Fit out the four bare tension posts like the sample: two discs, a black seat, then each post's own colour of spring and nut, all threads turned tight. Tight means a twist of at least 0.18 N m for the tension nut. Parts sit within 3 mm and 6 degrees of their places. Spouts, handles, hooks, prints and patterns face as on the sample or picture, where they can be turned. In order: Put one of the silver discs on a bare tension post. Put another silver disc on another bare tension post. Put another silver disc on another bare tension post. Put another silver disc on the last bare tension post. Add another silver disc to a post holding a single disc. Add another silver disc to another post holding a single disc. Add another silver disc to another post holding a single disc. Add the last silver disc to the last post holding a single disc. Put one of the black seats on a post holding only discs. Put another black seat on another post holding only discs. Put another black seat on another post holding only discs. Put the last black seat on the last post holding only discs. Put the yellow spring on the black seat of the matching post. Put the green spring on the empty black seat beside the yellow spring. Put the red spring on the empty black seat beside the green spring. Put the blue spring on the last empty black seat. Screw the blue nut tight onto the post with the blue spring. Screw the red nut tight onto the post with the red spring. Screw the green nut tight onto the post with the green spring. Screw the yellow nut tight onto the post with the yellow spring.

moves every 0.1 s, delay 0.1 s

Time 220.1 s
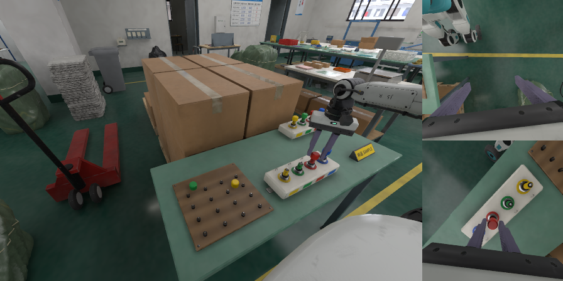C536 R602610373500600500409500542031e616530301 L380565248500600500419500441128e384509174

hold
hold
R500500500500500499492
hold
hold
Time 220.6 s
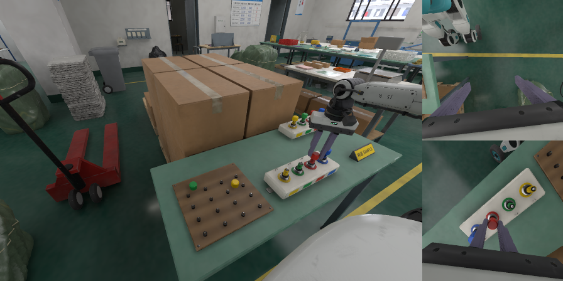C536 R602610373500600500407500537028e616530301 L380565248500600500419500441128e384509174

R500500500500523500500
R500500500500547500500
R500500500500554500500
R500500500500554500500
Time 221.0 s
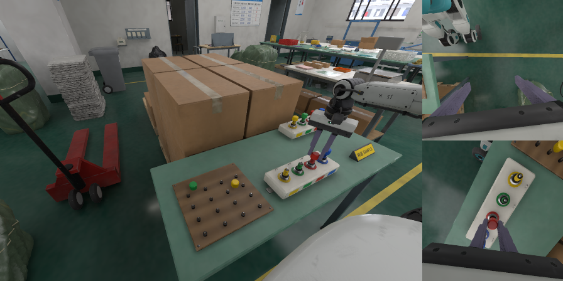C536 R602610373500600500433500574028e616530301 L380565248500600500419500441128e384509174

R500500500500554500500
R500500500500555500500e501503499
R500500500500555500500
R500500500500554500500
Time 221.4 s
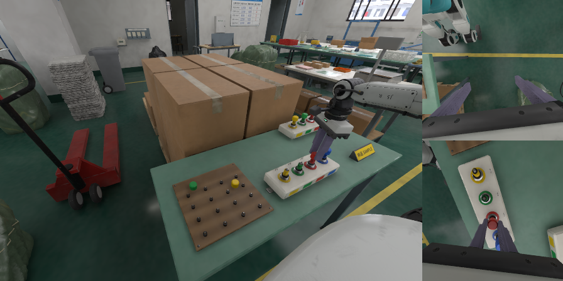C536 R602610373500600500510500600028e616530301 L380565248500600500419500441128e384509174

R500500500500554501500
R500500500500555501500
R500500500500555500500
R500500500500554500500
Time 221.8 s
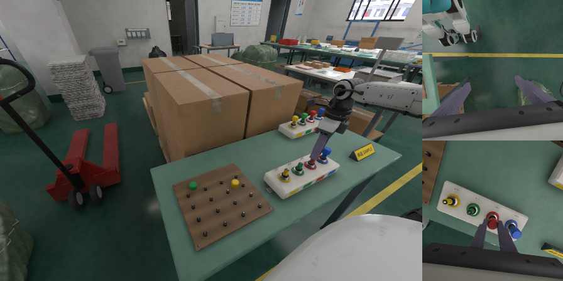C536 R602610373500600500580500560028e616529301 L380565248500600500419500441128e384509174

R500500500500554500500
R500500500500554501500
R500500500500555501500
R500500500500555500500
